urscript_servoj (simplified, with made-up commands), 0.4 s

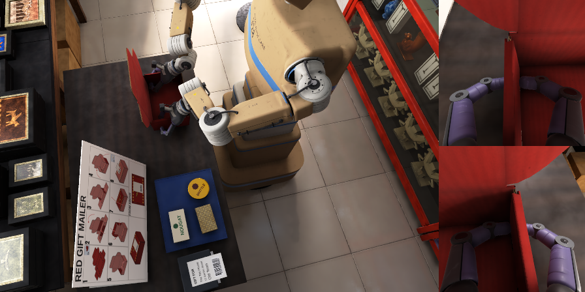R joints 69 9 -97 84 -67 -69 -104, 505 -128 12, 71 -14 -69, -18 -98 2, 5, tips 0 -8 129, 0 13 130. L joints 77 6 -105 87 -62 -56 -106, 495 90 16, 66 2 -75, 1 -100 -2, 12, tips 0 17 128, 0 -12 128. Torso joints 404. Base. Camera 441 700 1191, -13 -38 -92, -97 23 4
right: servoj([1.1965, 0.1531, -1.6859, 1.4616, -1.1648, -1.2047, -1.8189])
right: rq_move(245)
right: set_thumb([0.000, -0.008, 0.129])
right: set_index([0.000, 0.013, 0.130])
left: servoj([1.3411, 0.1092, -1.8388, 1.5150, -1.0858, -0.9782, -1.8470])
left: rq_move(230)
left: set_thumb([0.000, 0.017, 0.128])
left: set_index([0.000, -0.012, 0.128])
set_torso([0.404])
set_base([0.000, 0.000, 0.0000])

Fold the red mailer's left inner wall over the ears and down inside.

right: servoj([1.1972, 0.1603, -1.6975, 1.4764, -1.1496, -1.2097, -1.8172])
right: rq_move(255)
right: set_thumb([0.000, 0.002, 0.121])
right: set_index([0.000, -0.007, 0.117])
left: servoj([1.3273, 0.0994, -1.8647, 1.5279, -1.0732, -1.0515, -1.8240])
left: rq_move(241)
left: set_thumb([0.000, 0.013, 0.128])
left: set_index([0.000, -0.009, 0.128])
set_base([0.000, 0.000, 0.0003])
